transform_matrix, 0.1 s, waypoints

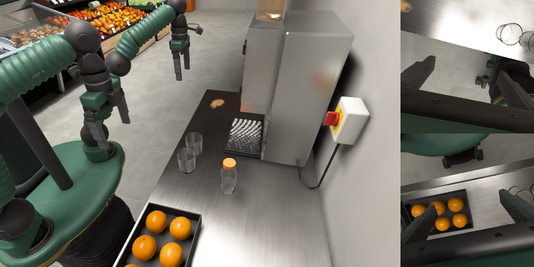R 310 37 351, 0 0 -100, 0 100 0, 110. L 369 502 340, 0 0 -100, 0 -100 0, 110. Base. Camera 690 -392 747, -21 75 -63, 97 25 -3
right matrix: -1.000 -0.001 -0.002 0.310 -0.001 1.000 -0.003 0.037 0.002 -0.003 -1.000 0.351; gripper: 0.110
left matrix: 1.000 0.001 0.001 0.369 0.001 -1.000 0.000 0.502 0.001 0.000 -1.000 0.340; gripper: 0.110
base: 0.000 0.000 0.000

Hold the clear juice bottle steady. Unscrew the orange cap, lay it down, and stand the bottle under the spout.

right matrix: -1.000 0.000 -0.001 0.310 0.000 1.000 -0.001 0.037 0.001 -0.001 -1.000 0.351
left matrix: 1.000 0.000 0.002 0.370 0.000 -1.000 0.002 0.501 0.002 -0.002 -1.000 0.340
base: 0.018 0.054 -0.002
